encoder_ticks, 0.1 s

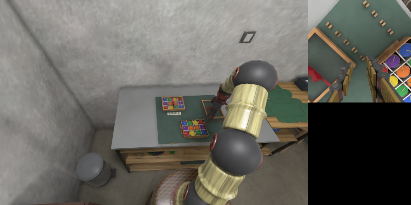R joints 45 28 32 82 1 39 -77, 464 -422 86, -1 2 -100, -53 85 2, 30. Torso joints 236. Base. Camera 49 162 943, 60 -20 -77, -31 -95 0
2555,2362,2407,2986,2057,2493,1167,30,236,0,0,2048

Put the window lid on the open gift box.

2555,2424,2375,2910,2049,2533,997,30,236,0,0,2048
